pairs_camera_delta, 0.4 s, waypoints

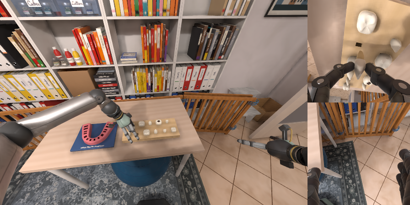R 506 193 508, 9 11 99, 100 1 -9, 126, tips 0 -75 145, 23 74 147, 0 74 147, -23 74 147. L -138 168 695, 39 62 68, -26 -64 73, 14, tips 0 18 145, 23 -93 137, 0 -14 147, -23 -93 137. Base. Camera 1442, 0 -75 -66

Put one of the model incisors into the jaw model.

R: position x=-1 y=+0 z=-1 rotation rx=+0.1 ry=+0.1 rz=-0.1 | L: position x=-95 y=-8 z=-23 rotation rx=+0.0 ry=+7.9 rz=+7.0 grip=-14 thumb thumb_x=+0 thumb_y=-5 thumb_z=-1 index index_x=+0 index_y=+2 index_z=+2 middle middle_x=+0 middle_y=+7 middle_z=-2 ring ring_x=+0 ring_y=+2 ring_z=+2 | base forward=+0 left=+0 turn_left=+0.0
